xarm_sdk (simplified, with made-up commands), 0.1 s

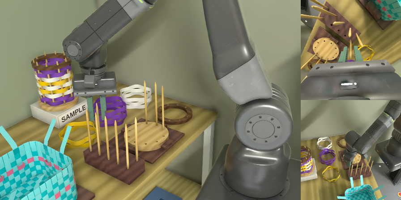R 489 31 137, 3 2 -100, 82 57 3, 20. Camera -23 680 613, 41 -78 -47, -89 -45 -4
arm.set_servo_cartesian([489.3, 30.6, 136.8, 178.2, 0.1, 124.8])
arm.set_gripper_position(154)

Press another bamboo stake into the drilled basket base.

arm.set_servo_cartesian([490.4, 30.9, 111.1, 178.0, 0.2, 124.9])
